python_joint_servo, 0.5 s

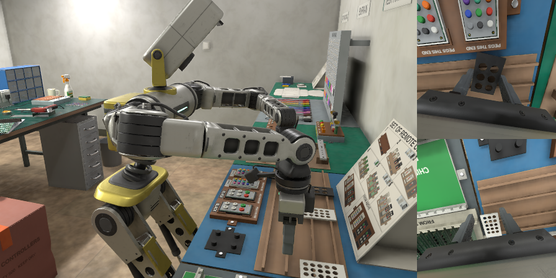R joints 110 52 -116 92 -78 80 -150, 480 -295 885, 0 0 -100, -10 99 0, 56. L joints 80 46 -87 110 82 -89 48, 414 176 827, 0 0 -100, 25 97 0, 56. Torso joints 329. Base. Camera 518 -908 1300, -32 90 -30, 94 33 -1
right.servo_j([1.922, 0.905, -2.032, 1.600, -1.356, 1.392, -2.620])
right.gripper.move(0.056)
left.servo_j([1.395, 0.809, -1.511, 1.912, 1.438, -1.546, 0.845])
left.gripper.move(0.056)
torso.move(0.329)
base.move(0.000, 0.000, 0.000)

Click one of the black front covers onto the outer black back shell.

right.servo_j([1.920, 0.905, -2.033, 1.600, -1.357, 1.390, -2.621])
left.servo_j([1.455, 0.775, -1.502, 1.938, 1.492, -1.586, 0.718])
left.gripper.move(0.054)
base.move(0.000, 0.000, -0.001)
